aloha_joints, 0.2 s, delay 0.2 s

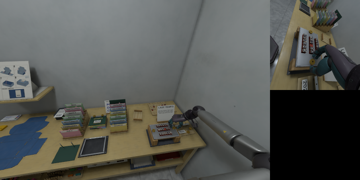R joints 83 73 77 87 144 -66 103, 478 -222 116, 0 -1 -100, 40 92 -1, 35, tips 14 22 124, 24 72 125, 6 72 125, -10 40 66, -21 39 59. Torso joints 658. Base. Camera 30 144 785, 84 -6 -54, -7 -100 0
[1.445, 1.278, 1.347, 1.523, 2.510, -1.155, 1.792, 0.36, 0.014, 0.022, 0.124, 0.024, 0.072, 0.125, 0.006, 0.072, 0.125, -0.010, 0.040, 0.066, -0.021, 0.039, 0.059, 0.658, 0.000, 0.000, 0.000]

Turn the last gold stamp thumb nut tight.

[1.114, 1.364, 1.359, 1.169, 2.370, -1.842, 0.975, 0.36, 0.015, 0.022, 0.124, 0.024, 0.072, 0.125, 0.006, 0.072, 0.125, -0.010, 0.040, 0.066, -0.021, 0.039, 0.059, 0.658, 0.000, 0.000, 0.000]
